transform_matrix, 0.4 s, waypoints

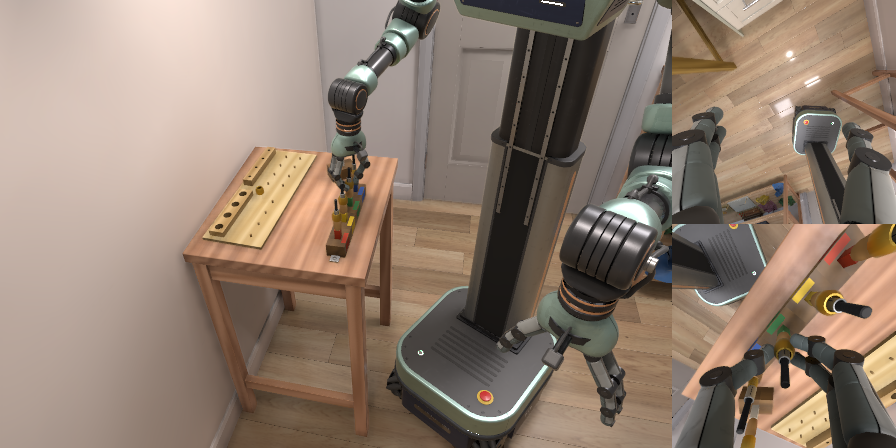R 231 -319 109, 3 -1 -100, 95 -30 3, 15, tips 0 -18 146, 12 15 146, -12 13 147. L 524 335 253, 0 0 -100, 0 -100 0, 126, tips 0 75 145, 12 -74 147, -12 -74 147. Base. Camera 972 410 850, -52 -56 -65, -69 72 -6
right matrix: 0.303 0.953 0.031 0.231 0.953 -0.302 -0.013 -0.319 -0.003 0.034 -0.999 0.109; gripper: 0.015; thumb: 0.000 -0.018 0.146; index: 0.012 0.015 0.146; middle: -0.012 0.013 0.147
left matrix: 1.000 0.000 -0.002 0.524 0.000 -1.000 -0.001 0.335 -0.002 0.001 -1.000 0.253; gripper: 0.126; thumb: 0.000 0.075 0.145; index: 0.012 -0.074 0.147; middle: -0.012 -0.074 0.147
base: 0.000 0.000 0.000

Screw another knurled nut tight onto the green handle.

right matrix: 0.811 0.585 0.021 0.230 0.585 -0.810 -0.032 -0.317 -0.001 0.038 -0.999 0.109; gripper: 0.000; thumb: 0.000 0.010 0.132; index: 0.012 -0.007 0.137; middle: -0.012 -0.007 0.137
left matrix: 1.000 0.000 -0.001 0.524 0.000 -1.000 -0.001 0.335 -0.001 0.001 -1.000 0.253
